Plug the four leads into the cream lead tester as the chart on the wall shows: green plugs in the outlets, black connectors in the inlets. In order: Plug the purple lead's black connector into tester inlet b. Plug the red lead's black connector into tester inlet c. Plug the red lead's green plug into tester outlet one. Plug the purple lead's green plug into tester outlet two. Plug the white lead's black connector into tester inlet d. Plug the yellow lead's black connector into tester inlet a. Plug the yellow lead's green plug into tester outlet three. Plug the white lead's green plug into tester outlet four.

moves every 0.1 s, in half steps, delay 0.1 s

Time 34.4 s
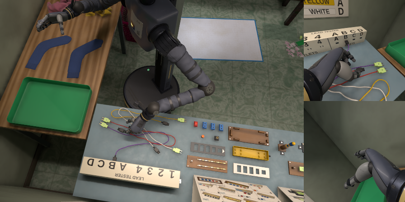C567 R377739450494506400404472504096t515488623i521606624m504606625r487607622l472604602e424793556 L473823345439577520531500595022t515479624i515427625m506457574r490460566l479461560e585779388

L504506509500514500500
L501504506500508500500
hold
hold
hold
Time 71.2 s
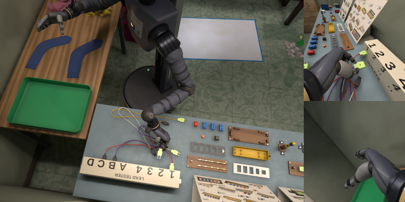C567 R377739449494506400404472504096t515488623i521606624m504606625r487607622l472604602e424793556 L525823310488577437402499517005t516467624i516440626m506455563r490457556l478459551e563803398

L508550462
L498532466e487498480
L496512473
L496500483
hold
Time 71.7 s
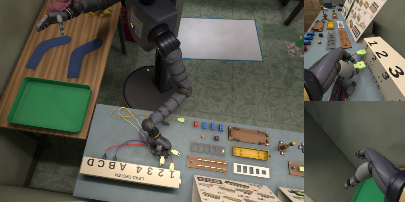C567 R377739449494506400404472504096t515488623i521606624m504606625r487607622l472604602e424793556 L526832301491577436401499512005t516467624i516440626m506455563r490457556l478459551e559803395

hold
hold
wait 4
L499500494503500499500
L499500490504498498500
L499498487
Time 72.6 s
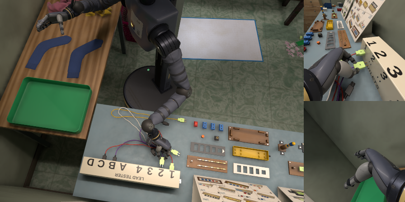C567 R377738450494506400404472504096t515488623i521606624m504606625r487607622l472604602e424793556 L526832300492577437401499512005t516467624i516440626m506455563r490457556l478459551e558803394

L498498489
L498500489
L499500490
hold
L499498494
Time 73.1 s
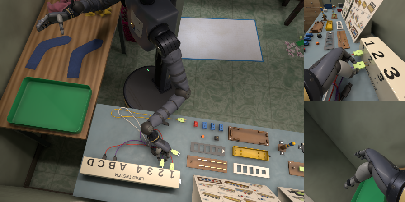C567 R377738450494505400404472504096t515488623i521606624m504606625r487607622l472604602e424793556 L526832298493578438401500512005t515467624i516440626m506455563r490457556l478459551e556803391

hold
L499500494
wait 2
L499500502
L500500507
L502500511
L502500511
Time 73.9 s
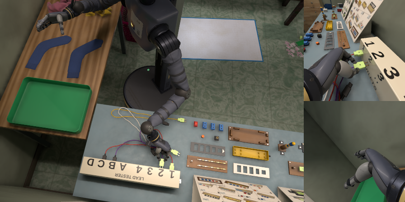C567 R377739449494506400404472504096t515488623i521606624m504606625r487607622l472604602e424793556 L526832299493578438401500512005t515467624i516440626m506455563r490457556l478459551e556803392

hold
L500500500
L499500497
L499500497
hold
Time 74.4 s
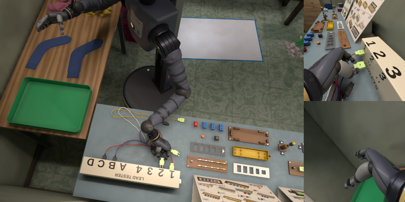C567 R377739449494506400404472504096t515488623i521606624m504606625r487607622l472604602e424793556 L526832300493578438401500512005t516467624i516440626m506455563r490457556l478459551e557803393

hold
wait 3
L500498500501500498500
L498496499
L498498496
L498500492
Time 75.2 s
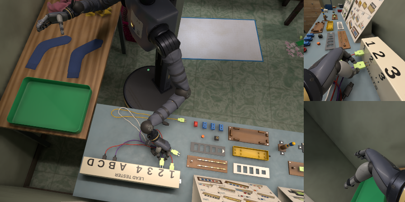C567 R377739450494506400404472504096t515488623i521606624m504606625r487607622l472604602e424793556 L526832299493578438401501512005t516467624i516440626m506455563r490457556l478459551e556803392

L499500490
L498498492
L499498494
hold
hold
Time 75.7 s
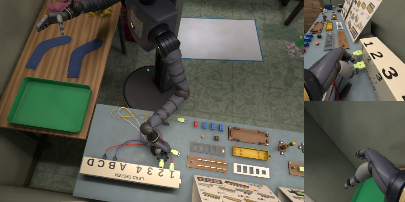C567 R377739450494506400404472504096t515488623i521606624m504606625r487607622l472604602e424793556 L526832297493578438401501512005t515467624i516440626m506455563r490457556l478459551e555803391

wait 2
L499500494t503481493i503519492
L499502490t504477491i504523490
L498500485
L496500481
L492500479
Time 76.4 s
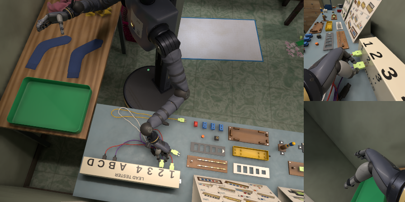C567 R377738450494505400404472505096t515488623i521606624m504606625r487607622l472604602e424793556 L526832297493578438401501512004t515467624i516440626m507455563r490457556l478459551e555803390

L492502479
L490500475e491492480
L488502471t503478492i504525490
R499502494 L487502468
L486504470
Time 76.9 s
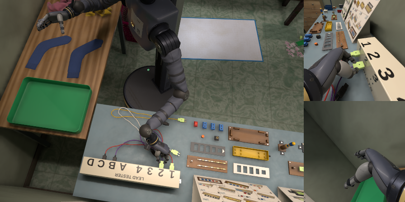C567 R377738451494505400404472504096t515488623i521606624m504606625r487607622l472604602e424793556 L525832294494579438401501511003t515465624i516439626m507455563r490457556l478459551e553802387

L484498469
L485498467
hold
L485498467
L486498470t501484495i499522492
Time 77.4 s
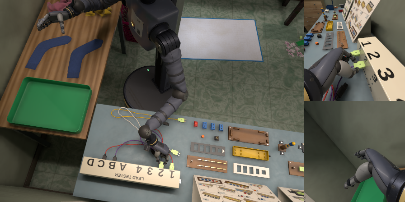C567 R377738451494505400404472504096t515488623i521606624m504606625r487607622l472604602e424793556 L525832294496579439400501509004t516465624i520438626m506455563r490457556l478459551e552802387

L489498476t500495498i499507498
L494500487t500501500i501500500
L498502496t502503500i503499500
R497502493 L500498500t501504501i502499500
L501486503t500505500i501498499
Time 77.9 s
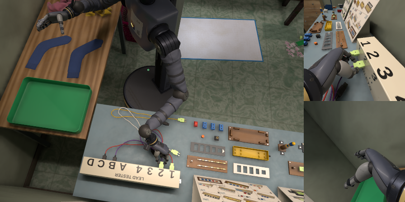C567 R377739450494505400404472505096t515488623i521606624m504606625r487607622l472604602e425793556 L524832294494578438401501511007t516466624i518434627m506455563r490457556l478459551e552802388

L502466508t500511501i500492499m500501505r500502504l500501502
L503440521500504500500t500510500i499492498m500501506l500502506e524490499
R502498501 L505422534500508500500i497495499m500500506r500502507e534488503
L505416544500514500500i497500500m500500506r500500504l500501502e541486510
R502500501 L501416550500520500500m500500505r500500502l501500502e545486515
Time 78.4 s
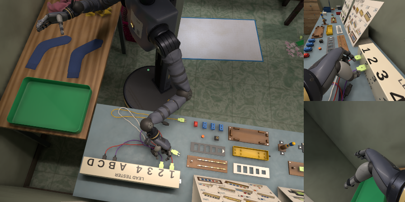C567 R377738450494505400404472505096t515488623i521606624m504606625r487607622l472604602e424793556 L525818300491578438401500516022t515478624i517426625m506456569r490459562l478461557e558801389

L499420557500526500500m500501504r500500502e550484522
L500424559500532500500e551482528
L502426560500534500500r500500502l500500502e550482529
L500428559500532500500r500500502e545482526
L499432557500530500500e537482524
